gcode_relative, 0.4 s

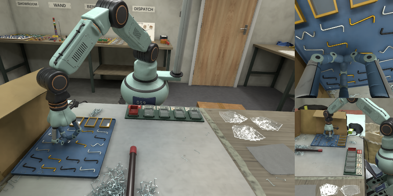R 485 -290 20, -1 0 -100, 68 73 0, 2, tips 0 -8 133, 8 3 133, -9 5 133. Base. Camera 1017 14 488, -89 1 -45, -1 100 4

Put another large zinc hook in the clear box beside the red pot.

G91 G1 X-36.1 Y61.2 Z29.0 A-0.1 B-0.2 C22.1 S0.0
